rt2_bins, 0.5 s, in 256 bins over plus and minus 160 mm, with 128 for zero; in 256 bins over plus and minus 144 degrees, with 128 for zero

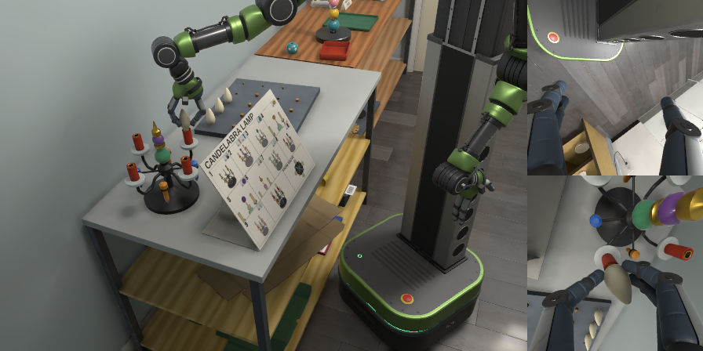R 692 -384 1013, 21 -11 -97, 88 -42 23, 27, tips 0 -23 145, 12 18 146, -12 24 147. L 20 222 737, -39 0 -92, -92 0 39, 126, tips 0 75 145, 12 -74 147, -12 -74 147. Base. Camera 1131 872 1810, -38 -68 -62, -84 53 -7

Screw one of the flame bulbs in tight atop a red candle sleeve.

0 125 125 128 128 128 170 170 128 123 129 128 137 129 128 132 127 128 128 128 128 128 128 0 128 128 128 128 128 128 128 128 128 128 128 128
